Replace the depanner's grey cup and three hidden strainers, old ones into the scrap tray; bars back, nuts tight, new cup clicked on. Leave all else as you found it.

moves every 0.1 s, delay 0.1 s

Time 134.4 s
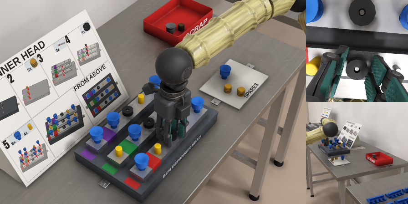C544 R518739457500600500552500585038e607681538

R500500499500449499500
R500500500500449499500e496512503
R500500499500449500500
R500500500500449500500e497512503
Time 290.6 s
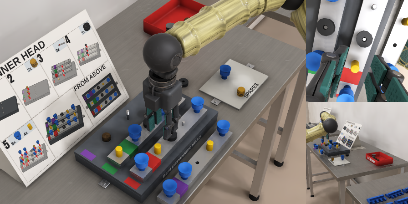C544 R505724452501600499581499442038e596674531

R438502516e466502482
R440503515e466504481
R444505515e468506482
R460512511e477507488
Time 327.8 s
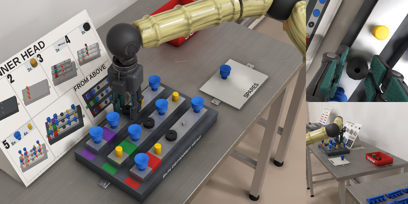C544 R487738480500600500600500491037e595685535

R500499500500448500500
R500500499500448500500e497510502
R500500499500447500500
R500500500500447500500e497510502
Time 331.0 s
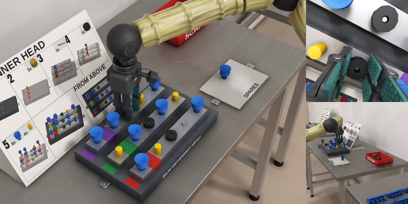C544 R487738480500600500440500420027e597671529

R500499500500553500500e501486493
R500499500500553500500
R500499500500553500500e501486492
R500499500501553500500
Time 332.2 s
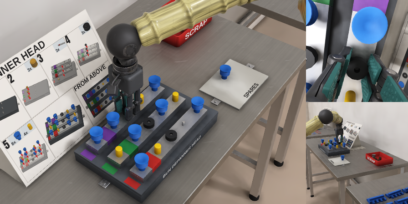C544 R487738480500600500425500566027e598657522

hold
hold
hold
R500500499501486500500e499506504
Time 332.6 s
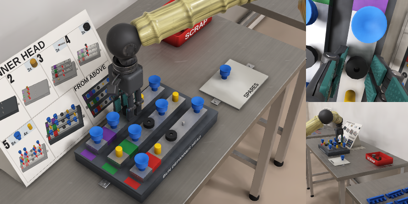C544 R487738480500600500425500566038e598657522

R500500499501465500500
R500500500500452500500e499517510
R500500500500448499500
R500500500500447500500e498518510
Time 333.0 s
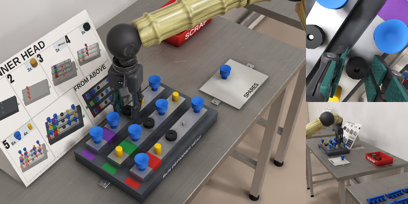C544 R487738480500600500400500499038e598663525

R500500499500447500500
R500501500500447500500e498517509
R500500500500447499500
R500500500500447499500e497517508
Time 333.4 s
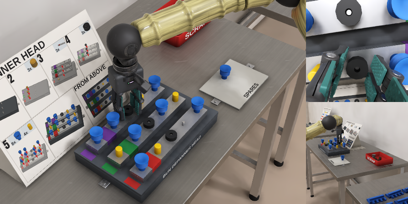C544 R487738480500600500431500427038e597670529

R500499499500447500500
R500501500500447500500e498514506
R500500500500447500500
R500500499500448500500e497514505
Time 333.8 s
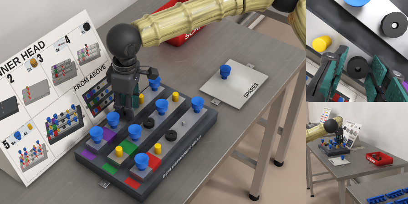C544 R487738480500600500504500400038e596676531

R500499499500448500500
R500501500500447499500e498514505
R500500500500447500500
R500500500500447500500e498512504
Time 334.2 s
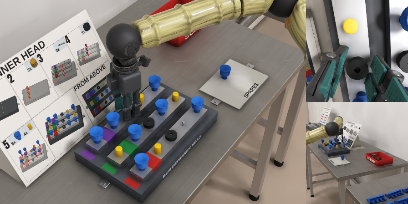C544 R487738480500600500566500425038e596681533

R501499499500447500500
R500500499500447500500e498510503
R500500499500448500500e497512503
R500500500500448500500
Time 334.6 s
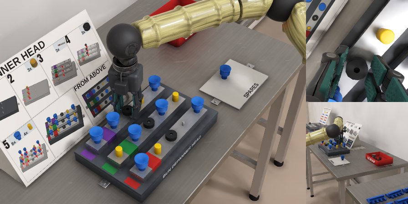C544 R487738480500600500600500495038e595686535

R500500500500447500500e497510502
R500499499500447500500
R500500499500447500500e497510502
R500500500500447500500
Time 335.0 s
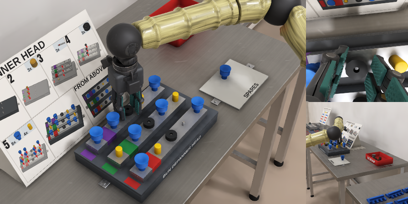C544 R487738480500600500566500575038e594690536

R500500500500448500500e497510502
R500500499500454500500
R500501499500473500500
R500500500500492500479
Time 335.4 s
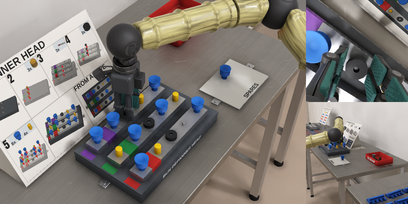C544 R487738480500600500519500598038e593693536

hold
hold
hold
R500499501501507500500
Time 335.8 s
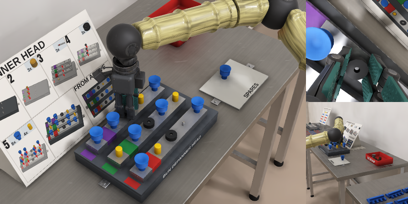C544 R487738479500600500521501598029e593693536

R500499500501526500500e500497499
R500499500500544500500
R500499500501552500500e501492498
R500499500501553500500
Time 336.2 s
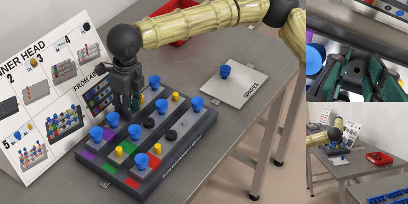C544 R487738479500600500575500566029e594691536

R500499501500554500500e502491498
R500499500501553500500
R500499500501553500500e501490497
R500499500500553500500
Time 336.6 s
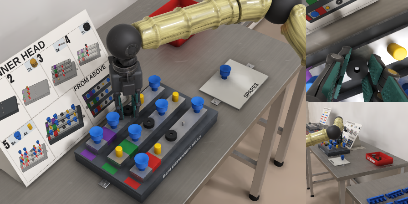C544 R487738479500600500600500493029e595687535

R500499500500553500500e502490497
R500499500501553500500
R500499500500553500500e501490496
R500499500500553500500
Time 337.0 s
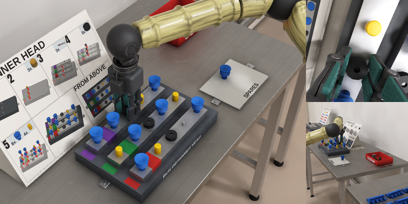C544 R487738479500600500564500424029e596682534

R500499500501552500500e501489496
R500499500501553500500
R500499500500553500500e501488495
R500499500500553500500
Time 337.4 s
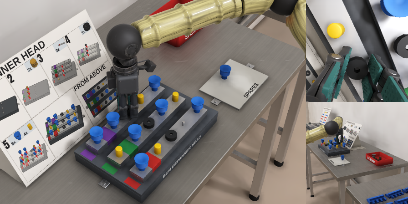C544 R487738479500600500501500400029e596677532

R500499500500553500500e501488495
R500499500500553500500
R500499500500553500500e501487494
R500499500500552500500
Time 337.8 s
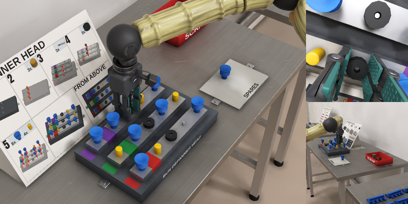C544 R487738480500600500429500429029e597671530

R500499500500552500500e501486493
R500499500500553500500
R500499500500553500500e501485491
R500499500500553500500e501485491
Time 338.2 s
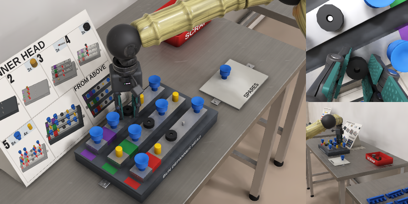C544 R487738480500600500400500501029e598665526

R500499500500553500500e501484490
R500499500500552500500e501483489
R500499500500535500500
R500499500500514500500
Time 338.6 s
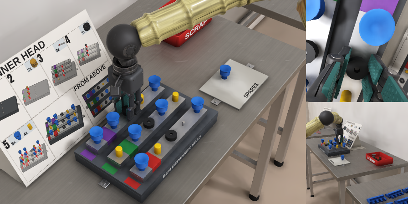C544 R487738480500600500423500564029e598659522

hold
hold
R500499500500500500510
R500499500500500500509
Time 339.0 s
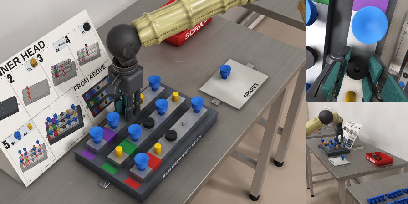C544 R487738480500600500425500566029e598658522

hold
hold
R500500499501498500500
R500500499501482500500e499507505
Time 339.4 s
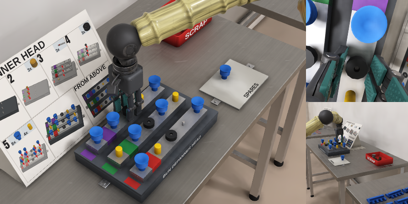C544 R487738480500600500424500565038e598658522

R500500499500461500500
R500501500500450500500e499518511
R500500500500448500500
R500500500500447499500e498517509
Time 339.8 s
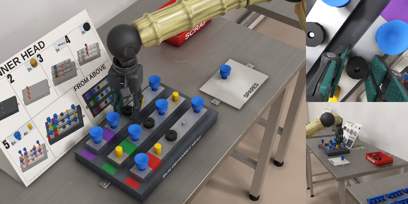C544 R487738480500600500400500495038e598664526

R500499500500447499500e497517509
R500500500500447500500
R500500499500448500500e498515507
R500500499500447500500
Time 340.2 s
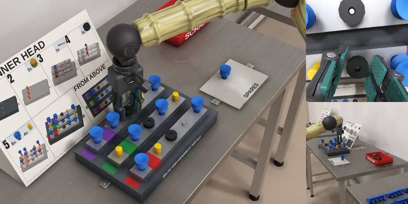C544 R487738480500600500427500432038e597671529

R500500500500447500500e498515507
R500500500500447500500
R500500499500447499500e497513505
R500500499500447499500
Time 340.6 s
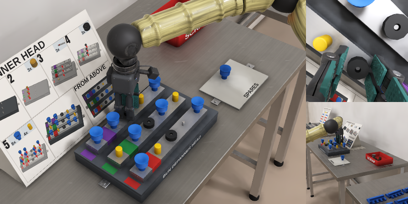C544 R487738480500600500508500400038e596677532

R500500500500448500500e498513505
R500500500500448500500
R500500500500447500500e498512504
R500500499500447500500
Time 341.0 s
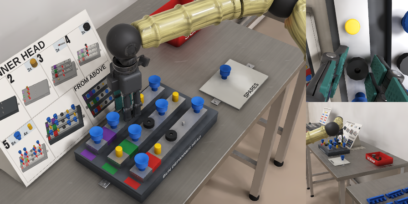C544 R487738480500600500569500428038e595682534

R500500499500447500500e498511503
R500500499500447500500e498511503
R500500500500447500500e498511503
R500500500500448500500e498511503
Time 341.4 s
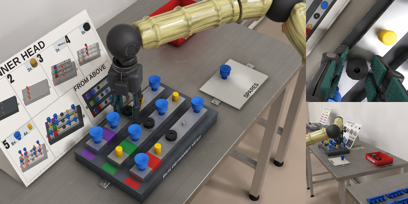C544 R487738480500600500600500509038e595686535

R500500499500448500500
R500500499500447500500e498509502
R500499499500447500500e497511502
R500500500500448500500
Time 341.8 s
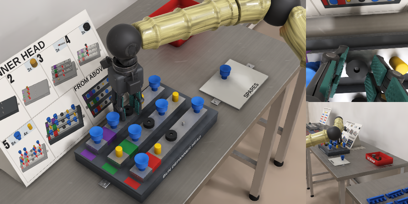C544 R487738480500600500563500577038e594691536

R500500500500447500500e498509502
R501500499500457500500
R500500500500478500500
R500500500500494500479
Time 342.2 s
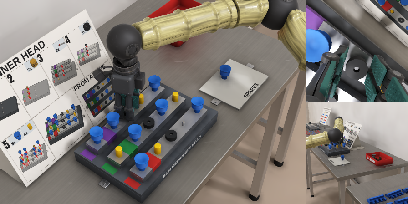C544 R487738480500600500520500598038e593693537

hold
hold
hold
R500500500501511500500
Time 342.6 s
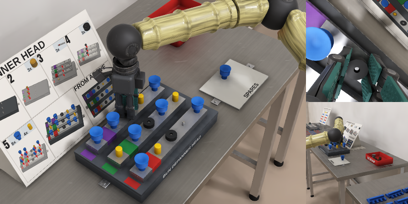C544 R487738479500600500519501598027e593693537

R500500500501531500500e500496499
R500500500500547500500
R500500500500552500500e501492498
R500500500500553500500
